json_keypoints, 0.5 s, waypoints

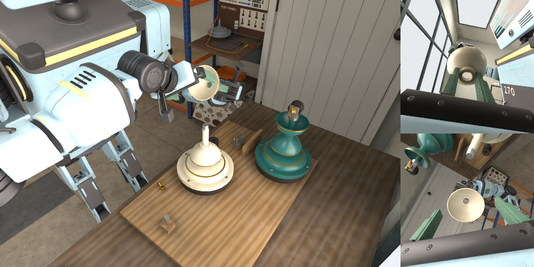R 370 122 1165, -6 82 -57, -74 -42 -52, 110. L 356 223 1123, 7 -84 54, -100 -8 1, 32. Base. Camera 773 -351 1529, -48 60 -65, 78 62 -1
{"right": {"points": [376.6, 23.9, 1233.3, 418.0, 149.3, 1198.8, 321.3, 95.2, 1130.9]}, "left": {"points": [346.7, 324.3, 1058.4, 329.5, 221.3, 1123.0, 381.7, 225.7, 1122.7]}, "base": [0.0, 0.0, 0.000]}

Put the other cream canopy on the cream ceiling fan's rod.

{"right": {"points": [371.8, 40.7, 1238.0, 406.6, 170.3, 1213.3, 319.9, 113.5, 1134.9]}, "left": {"points": [344.9, 325.3, 1059.5, 345.6, 223.2, 1123.4, 365.5, 225.2, 1123.1]}}
